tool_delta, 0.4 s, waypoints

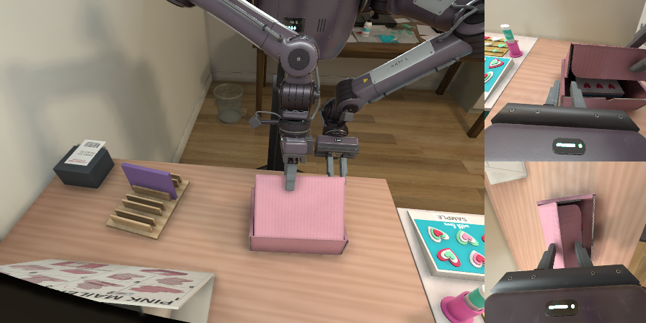R 106 491 422, -2 94 -34, 6 34 94, 38. L 243 539 462, -10 40 -91, -99 0 11, 20. Base. Camera 1498, -1 71 71, 100 2 0

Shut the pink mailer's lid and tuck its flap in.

R501516514518500500499 L500454488501470498500 B500500500
